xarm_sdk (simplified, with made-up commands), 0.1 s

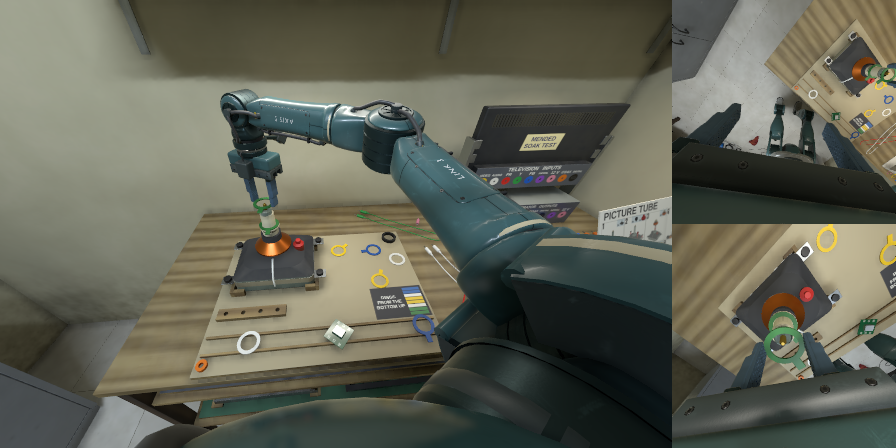R 605 -172 275, 0 0 -100, -84 -54 0, 50. L 500 182 564, 0 0 -100, 0 -100 0, 110. Base. Head -34 39. Camera 100 -48 581, 64 -44 -62, -57 -82 0
right.set_servo_cartesian([604.7, -172.4, 275.2, 179.9, -0.1, -57.3])
right.set_gripper_position(388)
left.set_servo_cartesian([499.8, 181.8, 564.4, 179.9, -0.1, 0.1])
left.set_gripper_position(850)
base.move(0.0, 0.0, 0.0)
head.move(-34.5, 38.6)

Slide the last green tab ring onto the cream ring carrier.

right.set_servo_cartesian([607.0, -172.8, 260.3, 180.1, -0.2, -57.3])
right.set_gripper_position(375)
left.set_servo_cartesian([499.7, 181.5, 564.5, 179.9, -0.1, 0.1])
base.move(0.1, 0.1, 0.0)
head.move(-34.4, 38.6)
